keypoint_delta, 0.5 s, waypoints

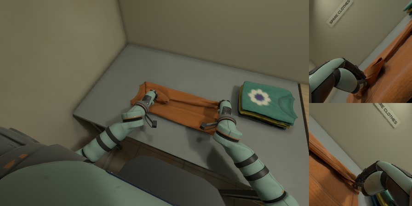R 287 566 320, 20 85 49, 32 -53 78, 0, tips 13 38 102, 18 46 105, 7 45 105. L -20 561 374, 20 85 49, -32 53 -79, 0, tips 13 -36 103, 18 -46 105, 6 -45 104. Base. Head 22 53. Camera 588, -3 85 53, 100 4 0

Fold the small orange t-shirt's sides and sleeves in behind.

R500500501t500493502i500503501m497503500 L500500501501499502501499502t500506501i499498500m497495501 B500500500
